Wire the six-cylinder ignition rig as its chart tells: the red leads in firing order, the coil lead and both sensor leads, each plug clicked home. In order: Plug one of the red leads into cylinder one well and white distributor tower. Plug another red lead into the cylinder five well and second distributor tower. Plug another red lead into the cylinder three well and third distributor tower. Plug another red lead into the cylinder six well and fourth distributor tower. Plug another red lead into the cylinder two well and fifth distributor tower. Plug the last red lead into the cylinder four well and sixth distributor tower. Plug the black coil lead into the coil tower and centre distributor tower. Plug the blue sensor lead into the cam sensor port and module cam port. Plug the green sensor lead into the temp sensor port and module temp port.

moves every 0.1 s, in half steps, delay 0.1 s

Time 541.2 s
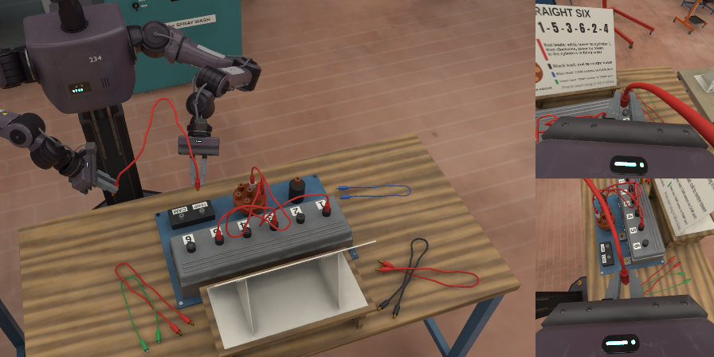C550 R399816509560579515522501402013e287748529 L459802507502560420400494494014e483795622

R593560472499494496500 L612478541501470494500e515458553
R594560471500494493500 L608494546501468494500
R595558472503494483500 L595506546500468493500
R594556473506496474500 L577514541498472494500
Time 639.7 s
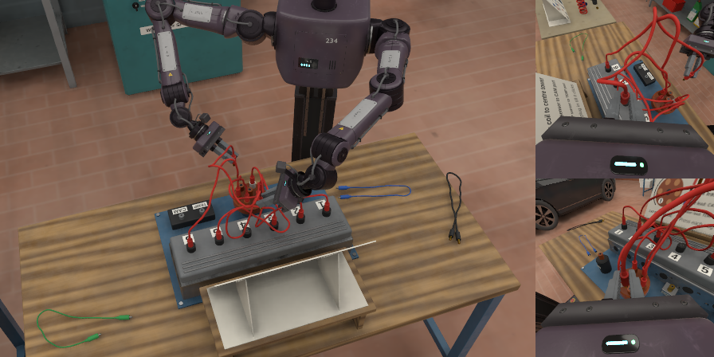C550 R477849566577545454449500414014e415770662 L491827503425564517522500598014e582772563

R522554482499508498500 L491586501
R518554490 L500580503
R514546495498502501500 L502572506501498502500
R510532500 L501560509
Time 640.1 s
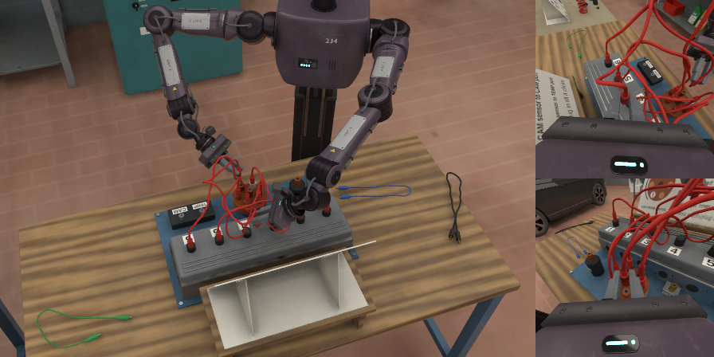C550 R479861563576544452447500415014e414777656 L490845503424562516521500598014e578782564

R506518501 L498548514
R504508502 L492532520
L487520524
L484512526e486512508
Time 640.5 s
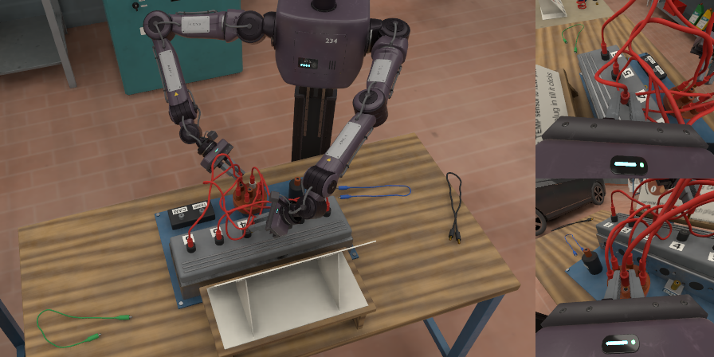C550 R480863563576544452447500415014e414779654 L487851506424562516521500598014e576787565

L486504525
L490500521
L494500516
hold
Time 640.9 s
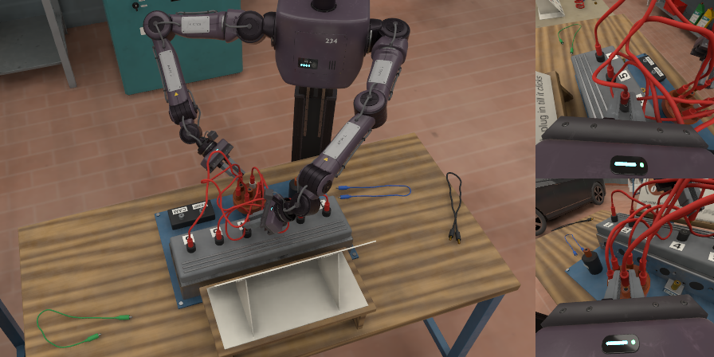C550 R480863563576544452447500415014e414779654 L484852509424562516521500598014e577788565

hold
R501498502
hold
hold
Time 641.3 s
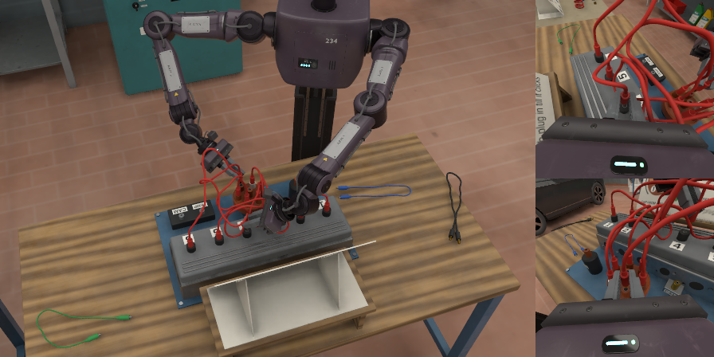C550 R480863563576544452447500415014e414779654 L484852509424562516521500598014e576788565

hold
R504498502 L507496507
L509496509
L510496508
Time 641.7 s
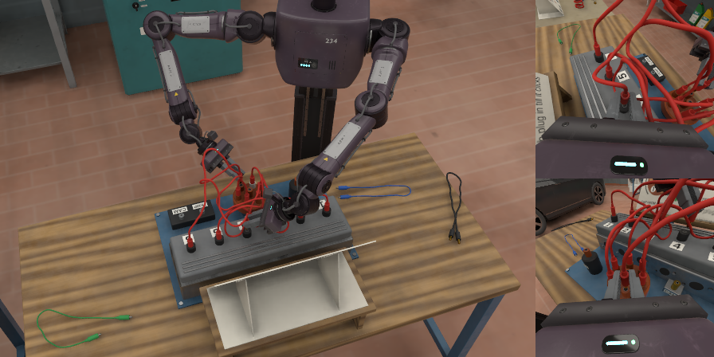C550 R480862563576544452447500415014e414779654 L484852509424562516520500598014e578788565

R504498502
hold
hold
hold
L503498505
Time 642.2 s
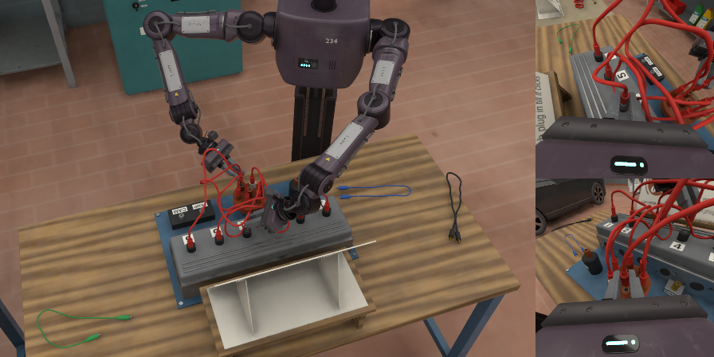C550 R480862563576544452447500415014e414779654 L485852509424562516521500598014e579788564

hold
L502502506
L502506506
L502510506
L502514506
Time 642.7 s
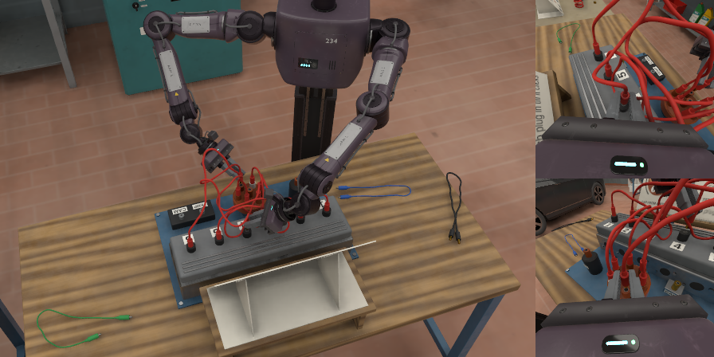C550 R480862563576544452447500415014e414779654 L485854510424562516521500598014e578788565

L503518508
L505518507
L503520505
L503524505
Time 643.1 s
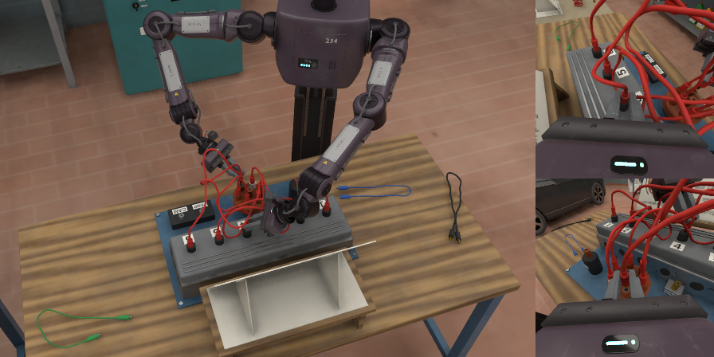C550 R480862563576544452447500415014e414779654 L484857510423562516521500598014e575791566

L503524505
L503524505499500498500
L503524505
hold
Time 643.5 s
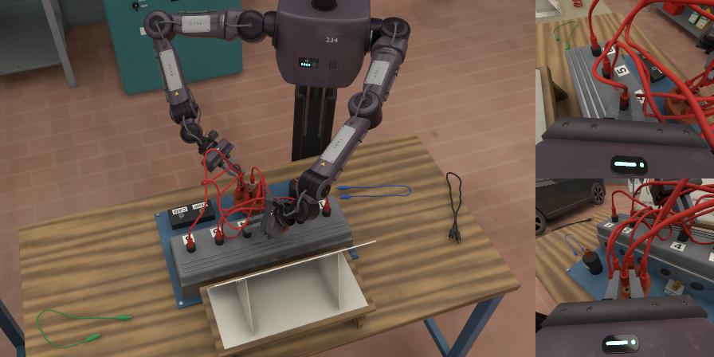C550 R480862564576544452447500415014e414779654 L484859510423562517521500598014e573792567

L503512505
R503498500 L503506505e513498494
L503500505e514496492
L503494505e505496497
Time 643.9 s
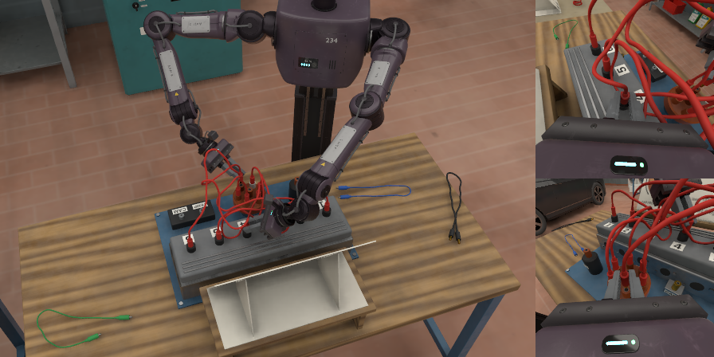C550 R480863563576544452447500415014e414779654 L484859510423562517521500598014e575791566

L503492505
hold
L503494505
L503498505
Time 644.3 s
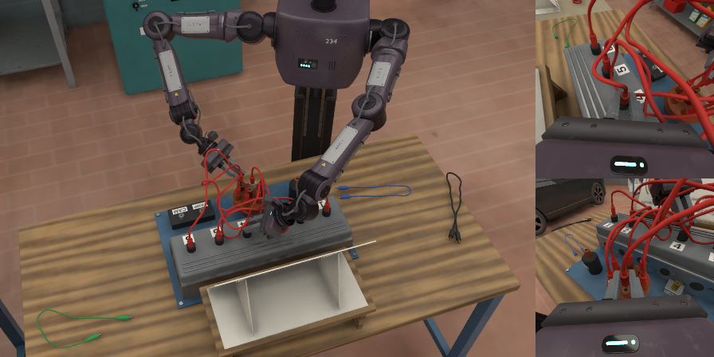C550 R480862563576544452447500415014e414779655 L484859510424563517521500598014e576791566

L503500505
hold
hold
hold
hold
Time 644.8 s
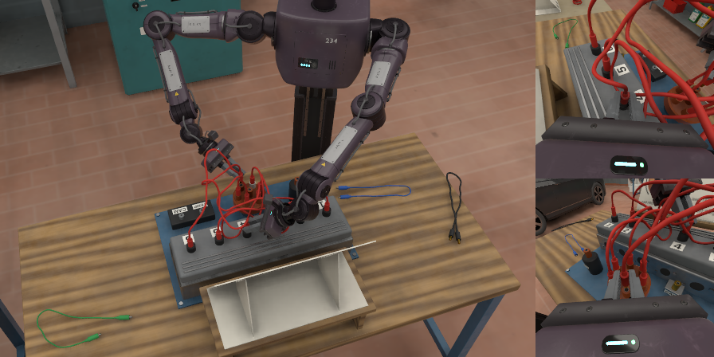C550 R480862563576544452447500415014e414779654 L484859510424562517521500598014e576791566

R501504502
R501508502
R504510502
R504508502
R501504502
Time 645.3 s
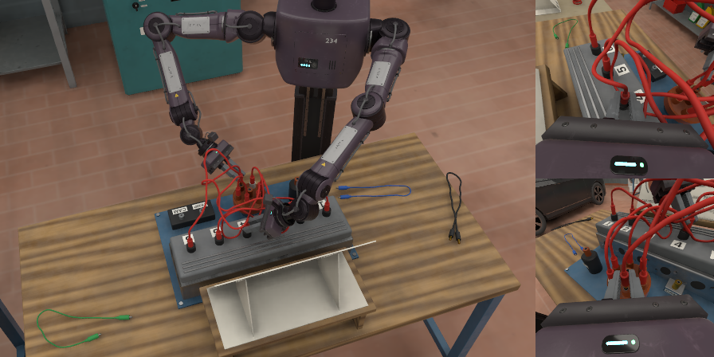C550 R480864563576544452447500415014e414780653 L484859510424562517521500598014e576791566

R501500502
hold
hold
L503500505500500500515
R501500502501500502500 L503500505500500500509
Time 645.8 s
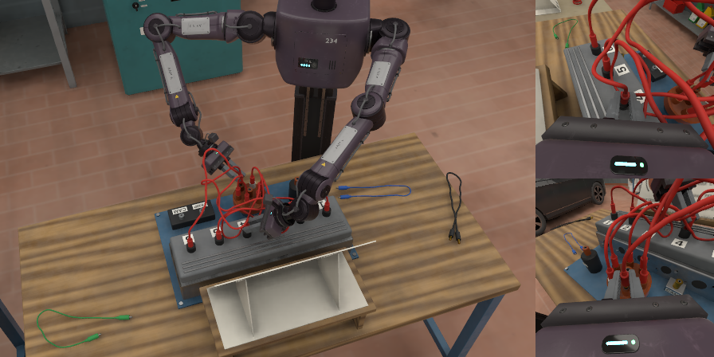C550 R480865563576544452447500415014e414781653 L484859510424562517522500598015e575791566

R501504502
R504508502 L505498504
R502514503 L508496504
R501518502 L512490504
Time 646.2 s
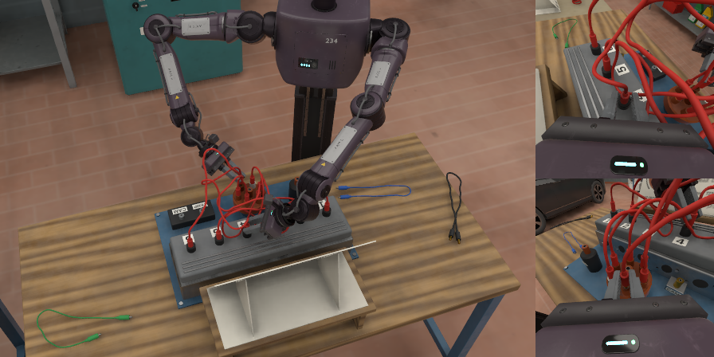C550 R480866564576544452447500415014e414781653 L485859510424563517521500598023e576791566

R501528502 L520480501
R501536502 L527470493
R503536500 L534458486
R503524500 L536442485
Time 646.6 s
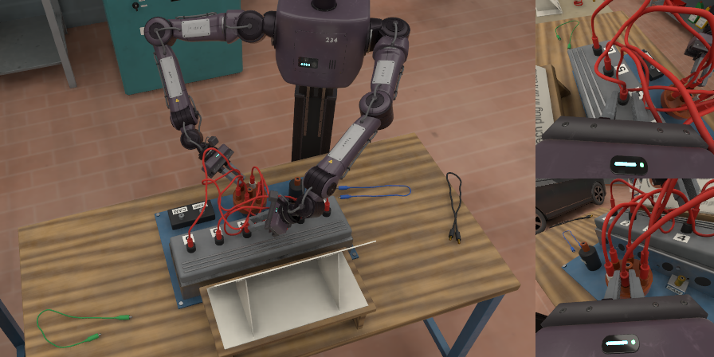C550 R480869564576544453447500415014e414784651 L490853508424562517521500598023e583787563

L535430483
L531424481
R503516500 L529420482
R503508500 L529418485499500498500
